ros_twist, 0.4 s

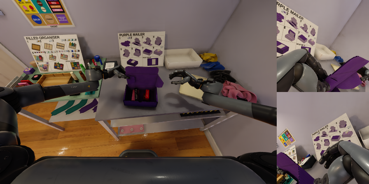R 547 -218 172, -3 96 -29, 98 7 16, 35, tips 17 21 124, 26 73 124, 6 73 124, -15 73 121. L 580 63 172, -31 -90 -32, -93 35 -8, 0, tips 16 -30 123, 23 -47 124, 6 -48 124, -13 -47 120. Base. Head 0 53. Camera 123 0 590, 61 0 -79, 0 -100 0

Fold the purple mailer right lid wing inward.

right_twist: {linear: {x: 0.023, y: 0.099, z: 0.011}, angular: {x: -0.09, y: 0.14, z: 0.41}}
right_gripper: {position: 0.037}
right_thumb: {thumb_x: 0.000, thumb_y: 0.000, thumb_z: 0.000}
right_index: {index_x: 0.000, index_y: 0.000, index_z: 0.000}
right_middle: {middle_x: 0.000, middle_y: 0.000, middle_z: 0.000}
right_ring: {ring_x: 0.000, ring_y: 0.000, ring_z: 0.000}
left_twist: {linear: {x: 0.000, y: 0.000, z: 0.000}, angular: {x: 0.00, y: 0.00, z: 0.00}}
left_gripper: {position: 0.000}
left_thumb: {thumb_x: 0.000, thumb_y: 0.000, thumb_z: 0.000}
left_index: {index_x: 0.000, index_y: 0.000, index_z: 0.000}
left_middle: {middle_x: 0.000, middle_y: 0.000, middle_z: 0.000}
left_ring: {ring_x: 0.000, ring_y: 0.000, ring_z: 0.000}
cmd_vel: {linear: {x: 0.000, y: 0.000}, angular: {z: 0.000}}
head: {pan: 0.00, tilt: 0.00}
